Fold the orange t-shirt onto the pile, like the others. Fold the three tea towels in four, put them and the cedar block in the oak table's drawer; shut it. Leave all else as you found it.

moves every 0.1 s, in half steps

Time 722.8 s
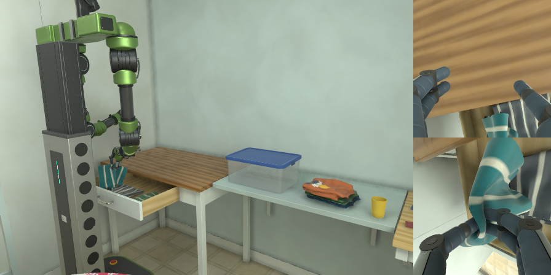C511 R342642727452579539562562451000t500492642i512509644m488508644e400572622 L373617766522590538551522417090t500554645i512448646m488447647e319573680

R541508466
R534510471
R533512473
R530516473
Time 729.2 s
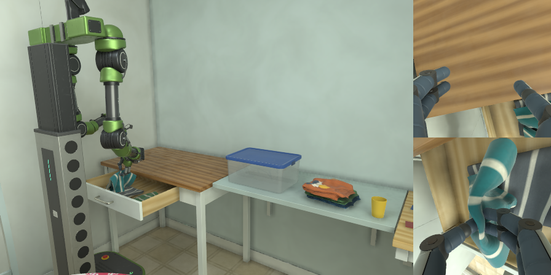C511 R359649713457584535566555448000t500492642i512509644m488508644e384572608 L355617780522590538551522417090t500554645i512448646m488447647e301573694

R486426508501502486500
R488426507501502486500
R489428504501502486500 L497498499
R490432503500500484500 L489498502501502502500
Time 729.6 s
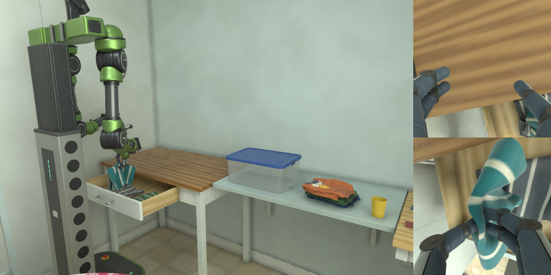C511 R358637714465587535570549448000t500492642i512509644m488508644e385571603 L355617780522590538551522417090t500554645i512448646m488447647e301573694

R492434502500498484500m500485493 L481498504502502503500
R497434502501492478500 L474498506503504505500
R498436501503484470500 L472498508502504508500
R503434501503480463500 L470498509502504508500
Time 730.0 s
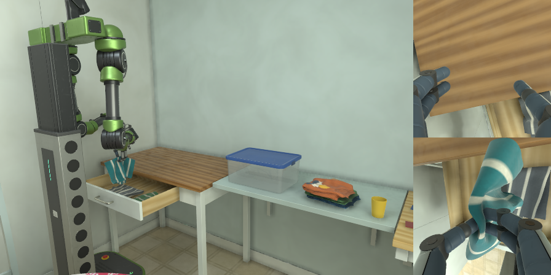C511 R357625715475591534577540451000t500492642i512509644m488508644e387571602 L352617781521590538549524416090t500554645i512448646m488447647e301573694

R505434501504476460500 L470496509502504508500
R509436504504476460500 L470496509504504507500
R512438504504476460500 L470496509504504507500
R513442506504476460500 L472498508504506507500
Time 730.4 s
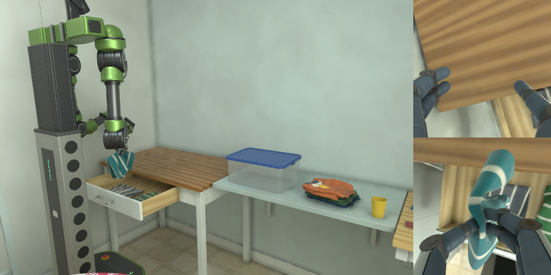C511 R358615716491594534590522463000t500492642i512509644m488508644e388572605 L347617783518590540546528416090t500554645i512448646m488447647e301573695

R516448507504476460500 L472498508502506508500
R515458510504476460500 L470498509502504508500
R515466514503476463500 L470496509502504508500
R517476518502474464500 L470496509504504507500
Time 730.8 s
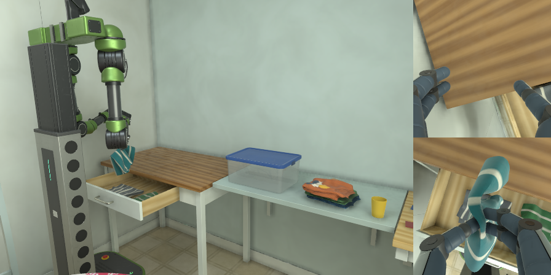C511 R361608718508593536597501476000t500492642i512509644m488508644e388572610 L342617784515590540542531415090t500554645i512448646m488447647e301573695

R522480524499474468500 L470496509504504507500
R528484535497472467500 L470498509504504507500
R534486545496472470500 L472498508501504506500
R541488553495472468500
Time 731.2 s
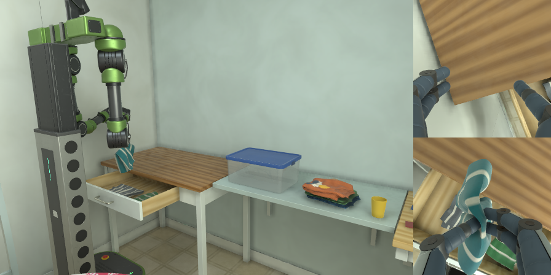C511 R366605723519591538598483491000t500492642i512509644m488508644e387573618 L337616786513590542539534414090t500554645i512448646m488447647e301573696

R547490558496472470500
R552492564496472470500 L497498499501500502500
R554492568496472470500
R555492569496470470500
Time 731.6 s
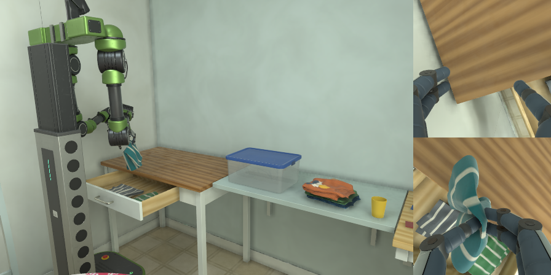C511 R374604734528588539594466507000t500492642i512509644m488508644e385573631 L336616787512590542538535414090t500554645i512448646m488447647e301573696

R557492571498470469500
R555494569498472469500
R554496568496472470500
R551498565495474475500
